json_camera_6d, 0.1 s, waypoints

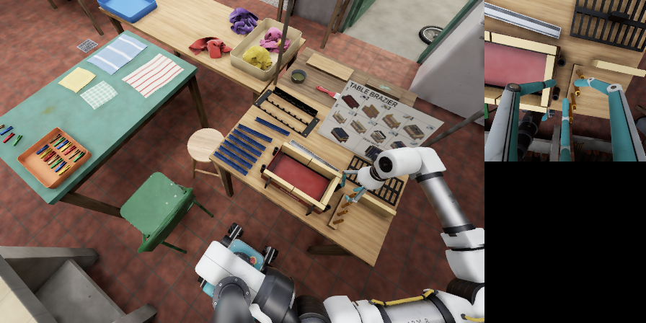R 446 122 843, 1 41 91, 59 73 -33, 44, tips 0 -29 200, 24 14 199, -24 15 199. Base. Camera 971, -1 -41 -91
{"arm": {"position": [0.446, 0.122, 0.843], "rotation": [0.805, -0.543, 0.240, 0.594, 0.732, -0.334], "gripper": 0.044, "thumb": [0.000, -0.029, 0.200], "index": [0.024, 0.014, 0.199], "middle": [-0.024, 0.015, 0.199]}, "base": [0.000, 0.000, 0.000]}

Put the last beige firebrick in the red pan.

{"arm": {"position": [0.526, 0.143, 0.837], "rotation": [1.000, -0.022, 0.010, 0.024, 0.912, -0.409], "gripper": 0.044, "thumb": [0.000, -0.029, 0.200], "index": [0.025, 0.015, 0.199], "middle": [-0.025, 0.014, 0.199]}, "base": [-0.001, 0.000, 0.000]}
